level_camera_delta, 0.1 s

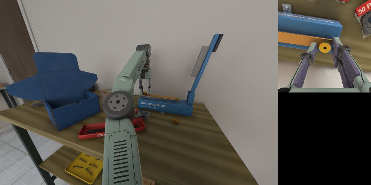R 41 206 586, 6 99 9, -98 5 19, 34. Base. Camera 1387, 0 35 94, 100 0 0

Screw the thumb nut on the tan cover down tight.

R500500500498477498500 B500500500
